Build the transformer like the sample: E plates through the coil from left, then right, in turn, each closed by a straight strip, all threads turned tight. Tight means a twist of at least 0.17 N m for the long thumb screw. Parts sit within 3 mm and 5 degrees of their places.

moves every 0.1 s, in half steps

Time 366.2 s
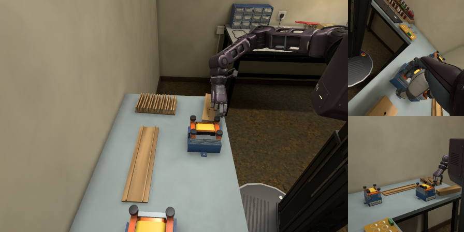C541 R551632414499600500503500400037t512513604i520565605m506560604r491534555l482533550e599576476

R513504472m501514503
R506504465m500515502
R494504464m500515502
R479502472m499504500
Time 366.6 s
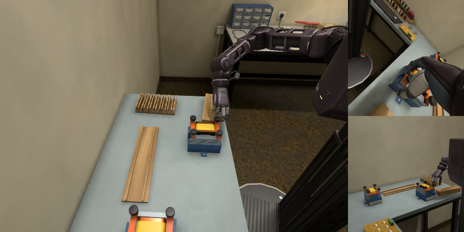C541 R552633409500600500503500400044t512513604i520565605m506575606r491534555l482533550e597576474

R470500481m499494499
R476500482m499491499
R490498477
R500498478m500496500
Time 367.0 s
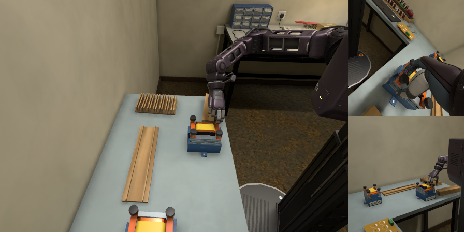C541 R547633406500600500503500400041t512513604i520566605m505568605r491534555l482533550e593577470

hold
hold
R502500498
hold
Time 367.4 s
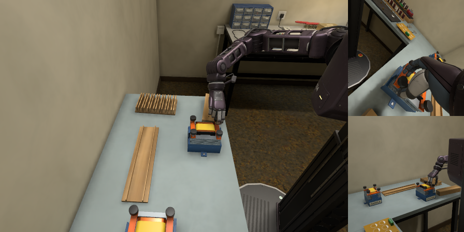C541 R547633404500600500503500400040t512513604i520566605m505566605r491534555l482533550e593577470

hold
R502502496500476500500t500502500i500499500m500498499
R502506498500452500500t501511499i500495500m500494499r500500499l501500499e473504473
R500506498500438500500t500510500i500490500m500489500r500500501l501500500
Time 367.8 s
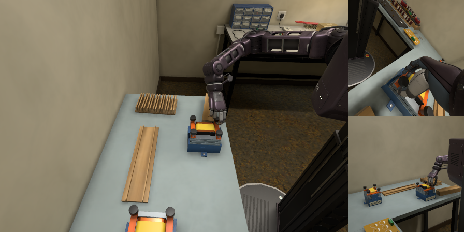C541 R548634404500600500523500403030t513519604i520562605m505561605r491534555l482533550e590578467

R498502500500440500500t500511500i500489500m500489500r500500501e464490464
R498498500500460500500t500503500i500495500m500497500
R498498500t501511497i499496499m500497498r500500499l500500499e485482488
Rt501522491i499491496m499491495r500500497l500500498e496488498
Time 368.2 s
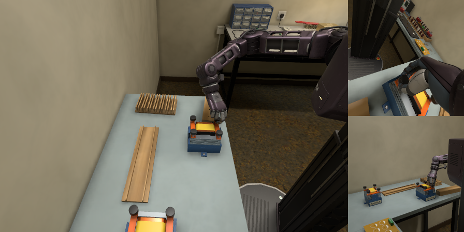C541 R547634404500600500545500411019t514525604i520556605m505556605r491534555l482533549e585576462

R500498500502506500500t502527488i498487495m499487494
R502498500500534500500t502524489i498486495r500500498l501500498
R502498498500566500500t502526489i498484495m500484494r500500498l501500498
R504498500500586500500r500500498
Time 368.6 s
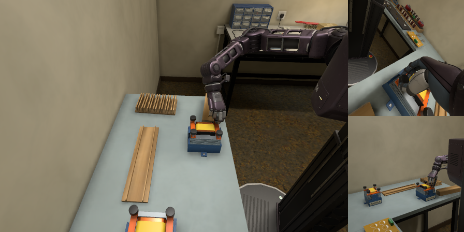C541 R547634404500600500518500402017t513526603i520556605m505556605r492534552l483533547e588575466

R504498500500590500500r500500498l500500498
R504498500500590500500m499484493r500500498l500500498
R504500500500590502500e531478531
R504500500500588502500t504526488r500501498l500501498
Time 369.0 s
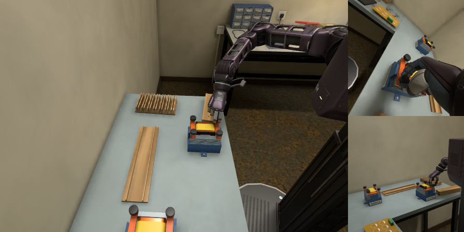C541 R548634404500600501458501409016t511526603i521555605m506556605r492534550l482533545e596571474

R504500498500588500500
R504500498500588500500
R504498498500590500500t506526488r500501499l500501499
R504498498500592502500
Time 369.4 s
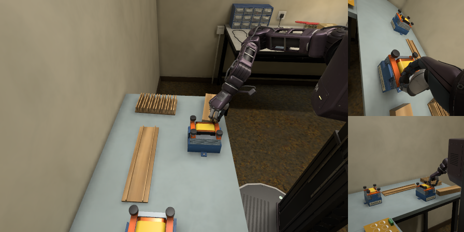C541 R548634404500600500415501447016t511527603i521555605m505557605r492535548l482534543e599577475

R502498498500588502500e485544473
R502498498500562502500
Rt506526488m499483492r500501499
R504498500500508500500
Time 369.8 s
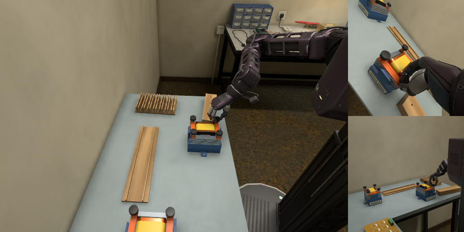C541 R548634404500600500402500480016t511527603i521555605m505556605r492536547l482535543e597583472

hold
hold
R502498498t504515495i498492498m500490497
R500498498502500500500t500501500i500499500m500499500
R498498498t500498500i500502500m500502500
